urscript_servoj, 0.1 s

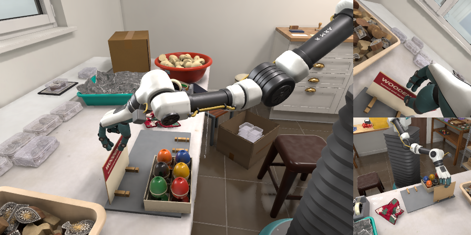R joints 40 20 54 -11 -56 37, 629 -494 160, 11 -10 -99, 74 -66 15, 16, tips 16 31 124, 23 62 125, 6 62 126, -10 40 66, -22 39 59. Torso joints 396. Base. Camera 759 5 546, -49 -70 -52, -81 58 -2
servoj([0.7011, 0.3422, 0.9388, -0.1860, -0.9748, 0.6489])
rq_move(212)
set_thumb([0.016, 0.031, 0.124])
set_index([0.023, 0.062, 0.125])
set_middle([0.006, 0.062, 0.126])
set_ring([-0.010, 0.040, 0.066])
set_little([-0.022, 0.039, 0.059])
set_torso([0.396])
set_base([0.000, 0.000, 0.0000])

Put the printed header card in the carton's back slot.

servoj([0.6997, 0.3381, 0.9166, -0.1944, -0.9497, 0.6593])
rq_move(214)
set_thumb([0.015, 0.031, 0.124])
